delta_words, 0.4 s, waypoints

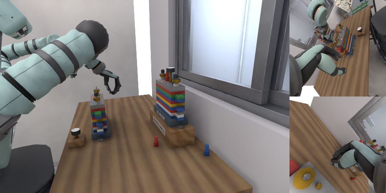R -165 209 824, 1 100 1, 93 -1 37, 9, tips 13 28 104, 20 48 105, 5 50 105. L -411 139 932, 0 100 0, -89 0 47, 34, tips 13 -16 104, 20 -62 105, 5 -63 105. Base. Camera 1180, -1 28 96, 100 5 0

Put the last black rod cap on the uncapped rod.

R left 71 up 52 away 9 ccw 19 close 9t500510497i499496499m500495498 L right 0 tipaway 0 open 1t500500500i500500500m500500500
